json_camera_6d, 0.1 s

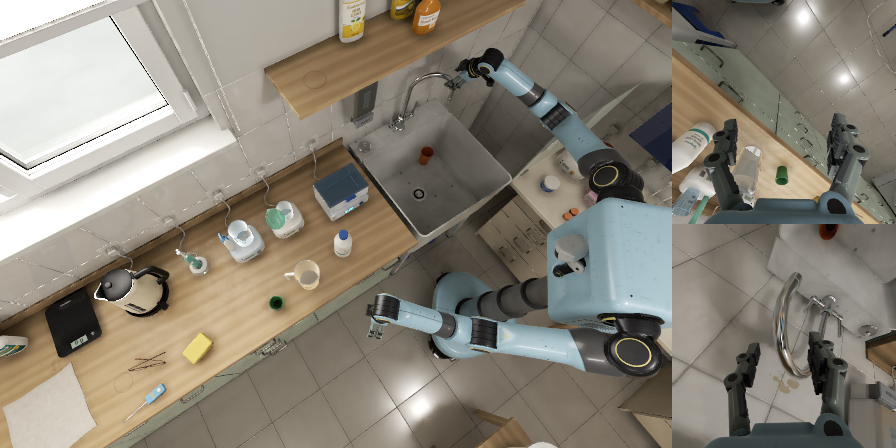R 485 -604 1406, -23 -16 96, -43 90 5, 62. L 140 319 1162, 0 37 93, -21 91 -36, 104. Camera 1747, 0 -37 -93
{"right": {"position": [0.485, -0.604, 1.406], "rotation": [0.874, 0.397, 0.279, -0.426, 0.903, 0.049], "gripper": 0.062}, "left": {"position": [0.140, 0.319, 1.162], "rotation": [0.977, 0.196, -0.080, -0.212, 0.908, -0.362], "gripper": 0.104}}

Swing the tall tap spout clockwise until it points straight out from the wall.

{"right": {"position": [0.484, -0.609, 1.408], "rotation": [0.873, 0.395, 0.286, -0.429, 0.901, 0.065], "gripper": 0.062}, "left": {"position": [0.140, 0.319, 1.161], "rotation": [0.977, 0.196, -0.080, -0.212, 0.908, -0.361], "gripper": 0.104}}
